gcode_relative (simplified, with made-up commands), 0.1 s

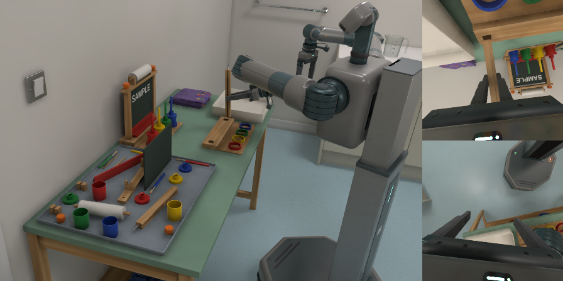R 423 -381 994, 0 0 -100, 0 100 0, 128. L 696 -119 910, 87 35 -35, -37 93 1, 23. Base. Camera -432 1506 1671, 54 -71 -46, -78 -62 6

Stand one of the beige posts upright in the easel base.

T2 G91 G1 X-0.2 Y0.4 Z-0.4 A0.6 B-1.8 C0.0 S0.3
